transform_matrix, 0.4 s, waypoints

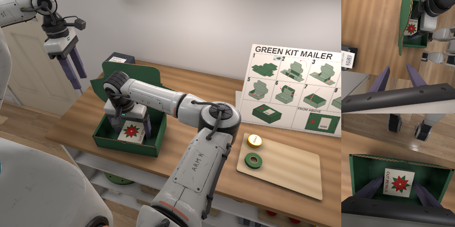R 451 -6 18, 9 1 -100, -11 99 0, 109. L 507 208 177, -7 -11 -99, -94 -33 10, 60. Base. Camera 57 -288 647, 63 21 -75, 31 -95 0
right matrix: -0.990 -0.109 0.087 0.451 -0.109 0.994 0.009 -0.006 -0.087 -0.001 -0.996 0.018; gripper: 0.109
left matrix: 0.334 -0.940 -0.066 0.507 -0.939 -0.326 -0.111 0.208 0.082 0.099 -0.992 0.177; gripper: 0.060
base: 0.000 0.000 0.000

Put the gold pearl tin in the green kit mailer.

right matrix: -0.990 -0.109 0.086 0.444 -0.109 0.994 0.009 -0.015 -0.087 0.000 -0.996 0.087; gripper: 0.080
